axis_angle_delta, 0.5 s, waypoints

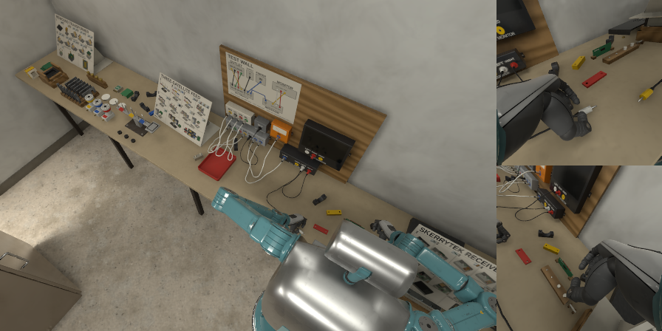R 399 -73 202, -12 18 -98, 91 41 -4, 11, tips 18 29 106, 18 65 107, 6 44 74. L 310 210 11, -8 -45 -89, -98 18 0, 10, tips 17 -29 106, 17 -65 108, 6 -44 74. Base. Camera -259 152 1418, 44 30 -84, 57 -82 1

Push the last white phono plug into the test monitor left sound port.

right position: 0.0 0.0 0.0; gripper: 1.1; thumb: 0.0 -0.1 0.0; index: 0.0 0.0 0.0; middle: 0.0 0.0 0.0
left position: -0.1 -0.2 -1.5; gripper: 0.1; thumb: 0.1 -0.5 0.0; index: 0.2 0.9 0.0; middle: 0.0 0.0 -0.1
base: 0.0 0.0 0.0
